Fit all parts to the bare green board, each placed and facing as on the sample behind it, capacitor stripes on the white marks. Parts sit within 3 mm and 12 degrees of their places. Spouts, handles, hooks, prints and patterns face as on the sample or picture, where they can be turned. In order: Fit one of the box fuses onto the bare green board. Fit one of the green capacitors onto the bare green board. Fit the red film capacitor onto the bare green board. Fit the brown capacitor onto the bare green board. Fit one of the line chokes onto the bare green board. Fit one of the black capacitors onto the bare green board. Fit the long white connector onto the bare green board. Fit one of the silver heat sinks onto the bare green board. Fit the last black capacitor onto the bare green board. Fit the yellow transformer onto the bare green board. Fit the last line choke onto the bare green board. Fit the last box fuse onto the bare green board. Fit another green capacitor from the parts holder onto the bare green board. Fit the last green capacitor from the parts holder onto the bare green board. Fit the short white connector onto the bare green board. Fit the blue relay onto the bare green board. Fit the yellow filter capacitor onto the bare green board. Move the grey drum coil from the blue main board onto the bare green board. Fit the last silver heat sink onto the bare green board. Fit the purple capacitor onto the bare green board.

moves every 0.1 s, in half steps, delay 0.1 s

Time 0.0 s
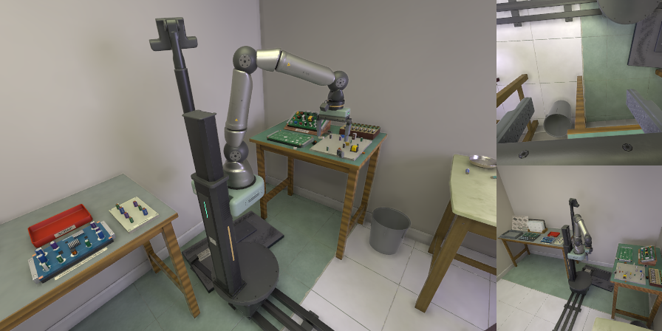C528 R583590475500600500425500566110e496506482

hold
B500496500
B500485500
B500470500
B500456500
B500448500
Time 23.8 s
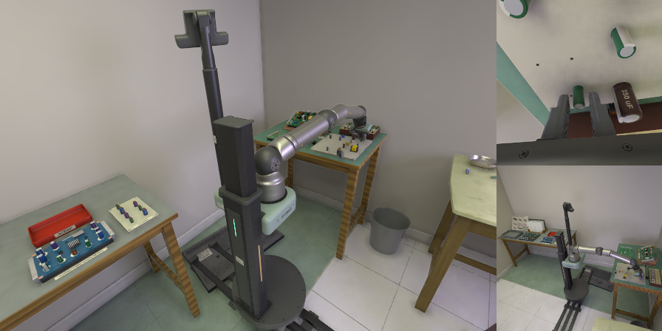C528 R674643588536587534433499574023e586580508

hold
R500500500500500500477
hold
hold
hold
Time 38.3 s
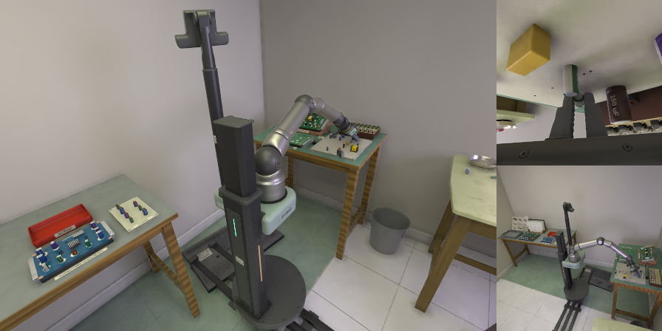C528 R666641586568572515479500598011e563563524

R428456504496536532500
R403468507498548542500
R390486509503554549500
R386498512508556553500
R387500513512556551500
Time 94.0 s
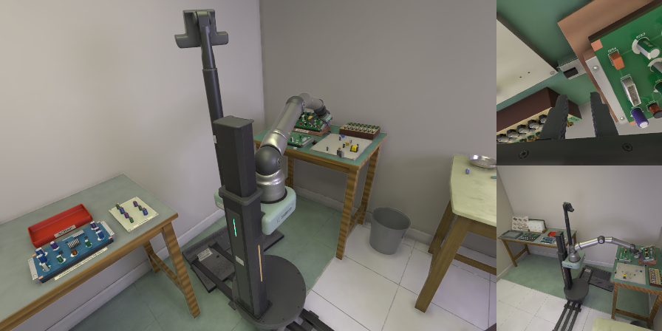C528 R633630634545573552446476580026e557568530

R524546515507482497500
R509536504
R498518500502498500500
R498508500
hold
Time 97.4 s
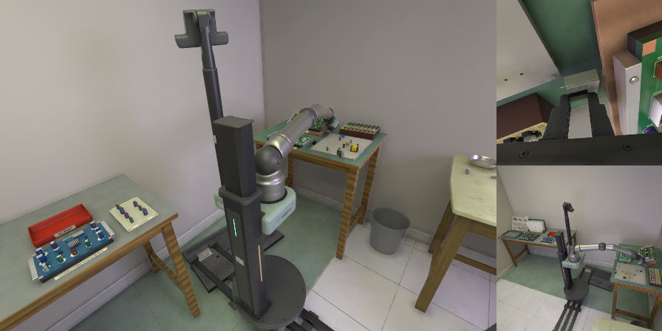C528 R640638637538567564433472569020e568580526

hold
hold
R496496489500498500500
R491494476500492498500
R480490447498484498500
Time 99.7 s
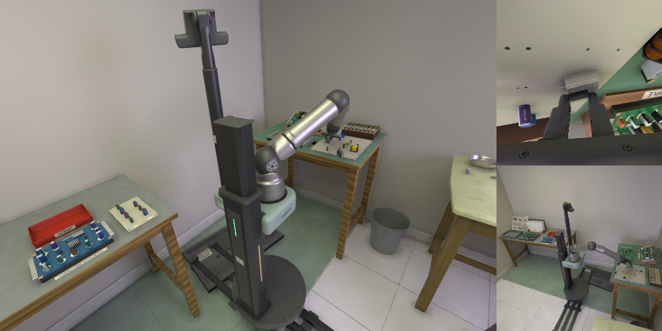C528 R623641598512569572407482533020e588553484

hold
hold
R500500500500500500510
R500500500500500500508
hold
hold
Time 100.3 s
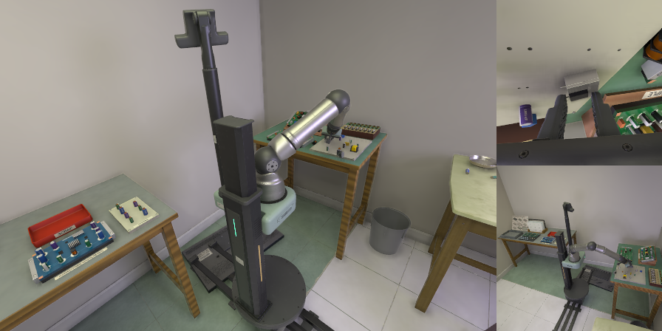C528 R623641598512569572407482533028e588553484

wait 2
R500486500500502500500
R500474500500508500500
R496474499496526501500
R496480499490542500500
R496484499490548498500
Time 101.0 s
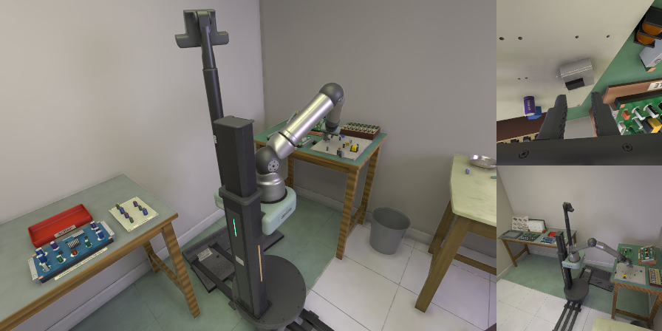C528 R622637597521570568413482546028e582546487

R501492496492548500500
R503498496492548500500
R500498498490548500500e378502594
R498498500489552502500
R501502496489558502500e389538588
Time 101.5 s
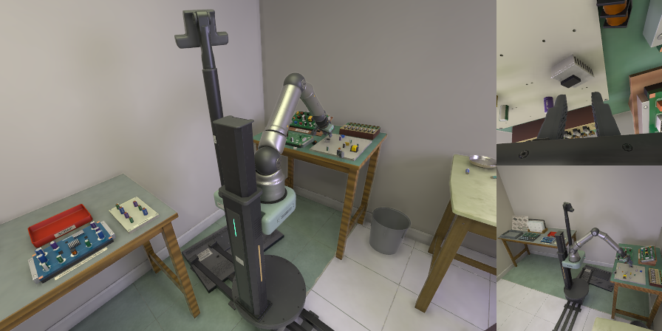C528 R622635597547576546442487581028e549537513

R496502499489564504526
R498504498487574506500
R496506499486578507500
R492508498488578508500
R495508495490568508500
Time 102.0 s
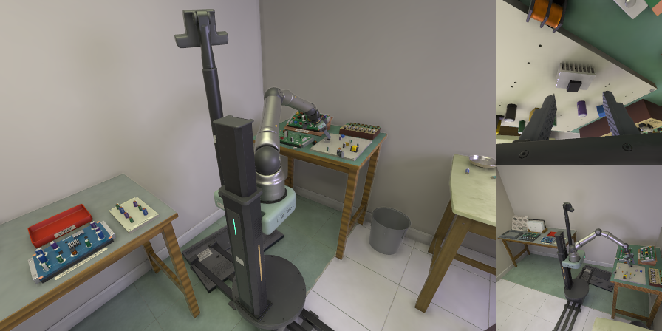C528 R621636596557582501506495600054e527554535

R498508498495544507500
R500504498497522504500
R498500498498508502500
hold
hold
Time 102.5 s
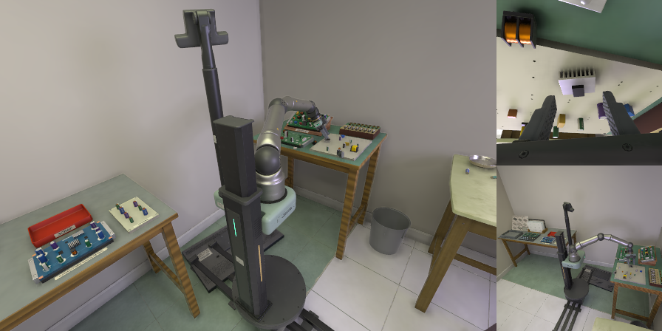C528 R620637596551584481535500594054e533569540

hold
R502510498
R502520498
R500524498
R500522500
R500520500
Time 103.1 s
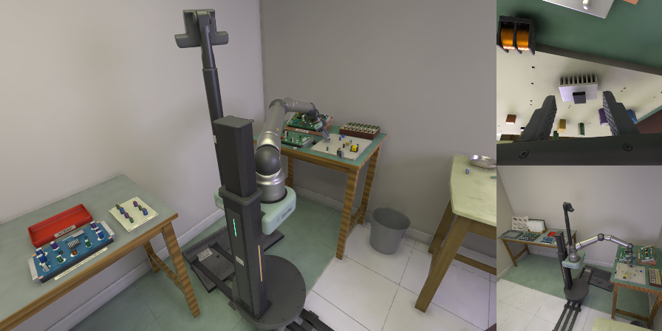C528 R621641595551584481535500594054e533570541

R500516500
R500508500
hold
R500500500502500500460
R500500500502500500460
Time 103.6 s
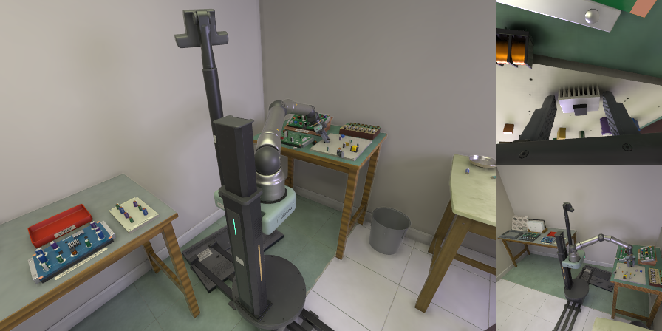C528 R621644595551584481535500594054e533572541

R500500500500500500460
R500500500500500500490
R500500500500500500490
R500500500500500500490
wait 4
R493482503501506504500
R483464505504514511500
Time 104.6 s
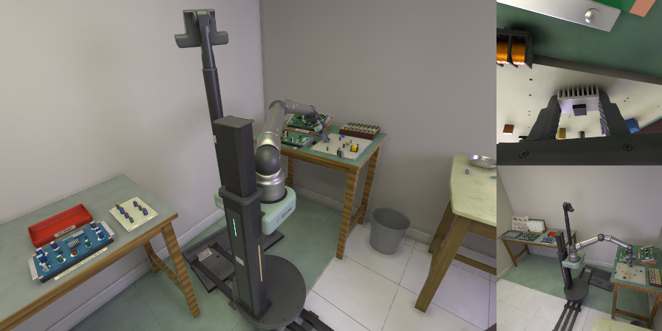C528 R621644595551584482535500594043e533571541

R464450509512532523500
R446446516520548532500
R435458520525556538500
R431474521531558539500
R432488525538560536500
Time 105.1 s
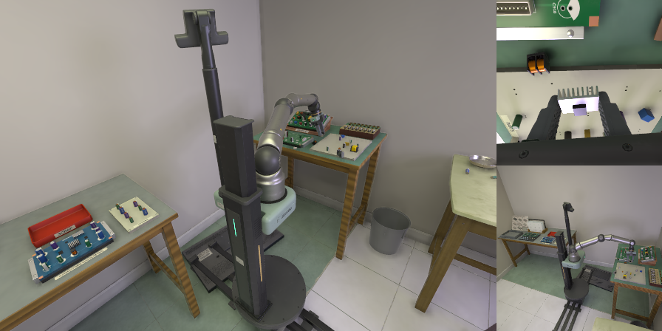C528 R609632599523596482564499576043e541568538

R433496530541562530500
R436500534544562525500
R437500539545560519500
R441498543548560514500
R446500548549560508500
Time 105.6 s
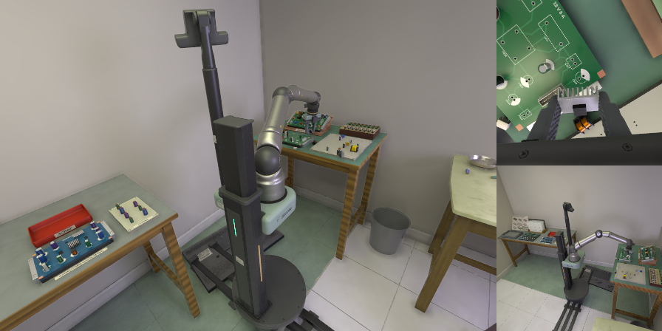C528 R591631608496598518596499527043e536552531

R447500551549560501500
R450500555550560496500
R452504560549560487500
R455508561546560483500
R459516561541556478500
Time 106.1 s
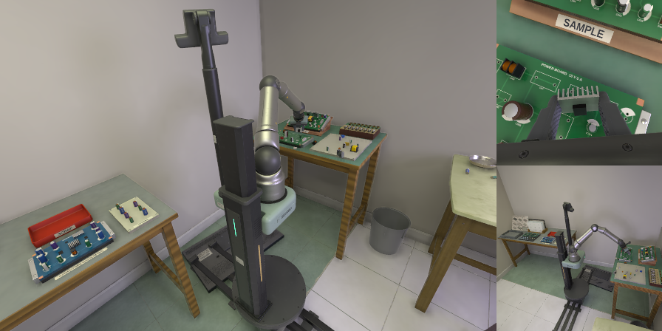C528 R577631623519579559595500469043e520538525

R464520556535552476500
R473518542526538483500
R485512526514520489500
R496506511505508493500
hold
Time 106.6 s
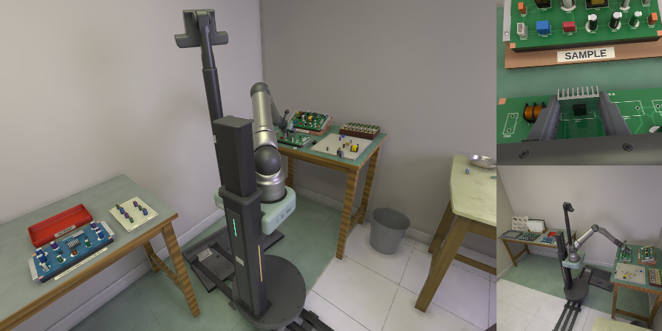C528 R568636635555555563575500434043e510547532

hold
hold
R500506502
R500514502500500502500
R500514502
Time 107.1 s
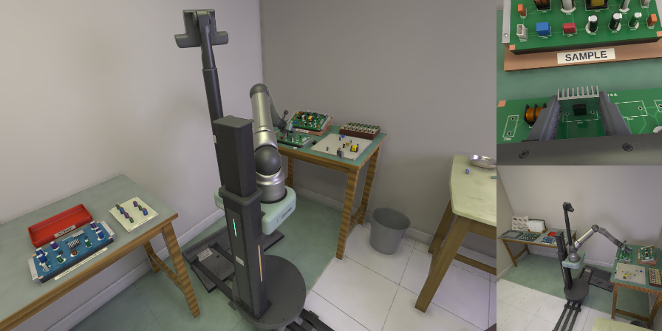C528 R568636635557554562574499433043e509548533

R500508502
hold
hold
hold
R500504500
R500506500
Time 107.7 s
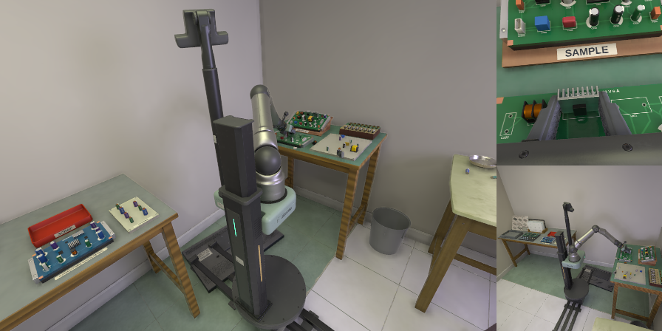C528 R568638636556554562574500433043e510549534

R500506500
hold
hold
hold
R502500500500500500510
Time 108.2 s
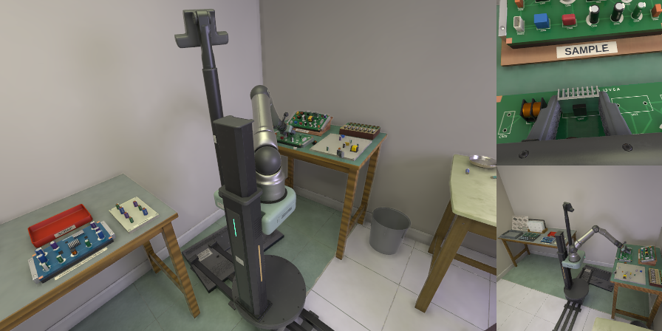C528 R568639636556554562574500433043e510550534

R502500500500500500507
R500500500
hold
hold
hold
R500486500
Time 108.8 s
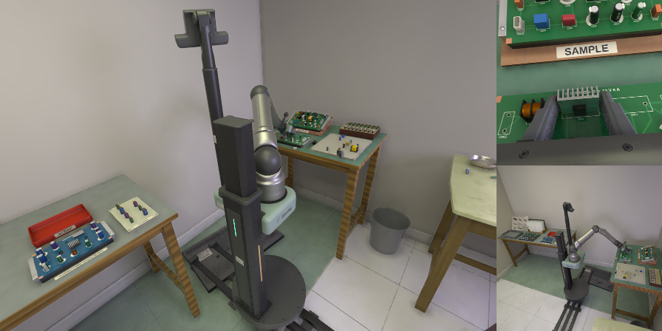C528 R568639636556554562574500433050e510550534

R500470500
R500458500
R502454498500498500500
R511466488497494504500
R523480478493492507500
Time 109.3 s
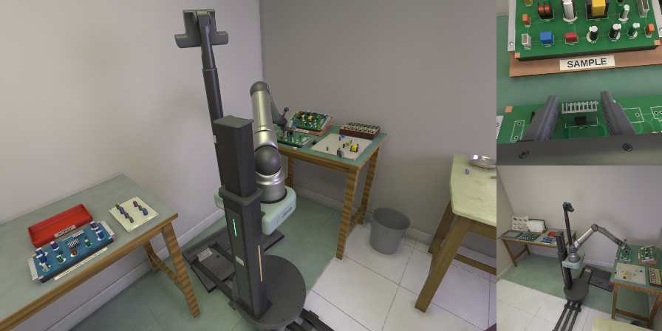C528 R568630635555555563575500434050e510545531

R528494473491490506500
R528500473491490506500
R530502473491490506500e519486487
R530504473490488508500e484500497
R528502471490488508500e460510508
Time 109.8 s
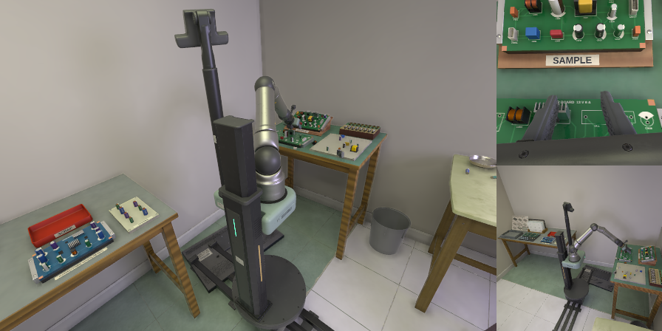C528 R576629628546563563581500441050e516539526

R536500464488484510476e481506504
R563504439477478512500e527496497
R585508421471470515500e558496493
R586512415468468516500
R586514415467466514500
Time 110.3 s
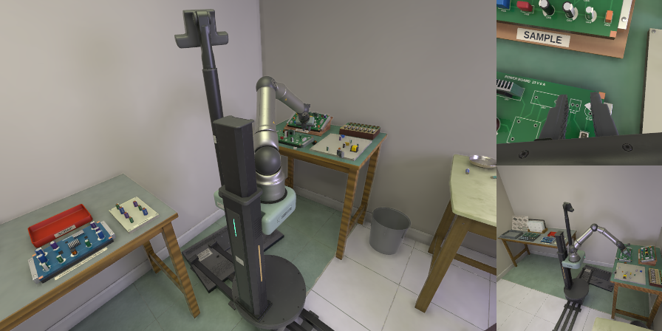C528 R593630612524579556592500460026e518539526

R586512417465466511500
R586514417466468510500
R583516419464468507500
R586514417464466505500
R586512417465466501500e575554504
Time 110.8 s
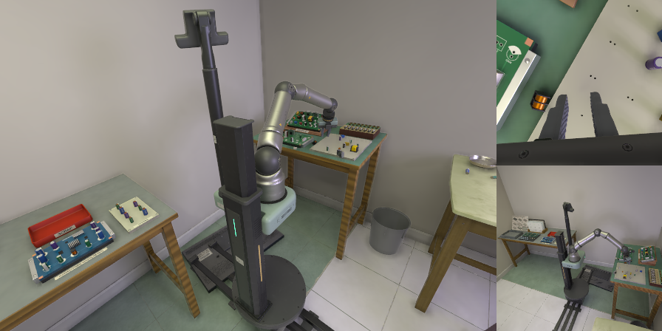C528 R616634588502595530600500491026e540547526

R583512420465468499500e567558503
R575512427468470498500
R563508439474476497500
R538504463484486499500
R518504483492494498500
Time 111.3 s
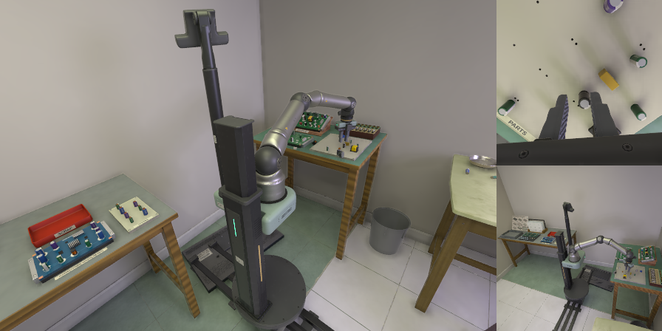C528 R637636569499600502598501518026e558561526

hold
hold
hold
hold
R498512500
R498524500500498500500
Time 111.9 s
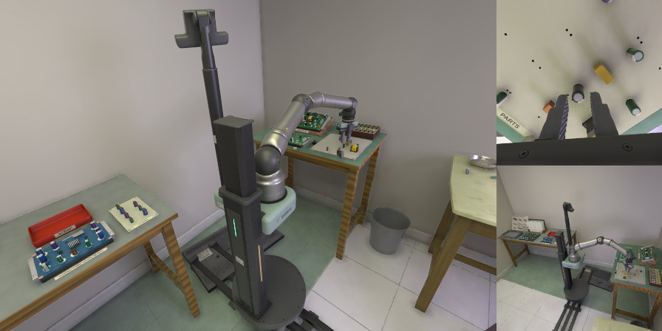C528 R638637567500600500598500520026e560563526

R498528502
R500526502
R500522500
R500518498
hold
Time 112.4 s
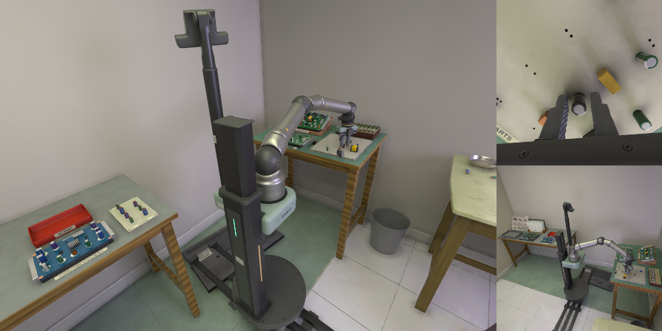C528 R638644567499600500598501521026e560565527

R500502500
R500500500500500500474
hold
hold
hold
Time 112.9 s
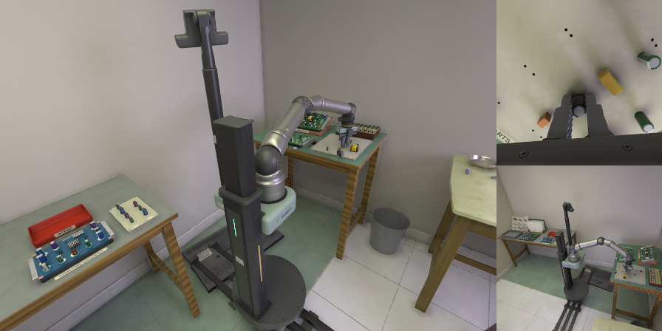C528 R638645567500600499598501521015e560565527

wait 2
R500498500
R500494500
R500492500
R502488500
R502486500
R500484500
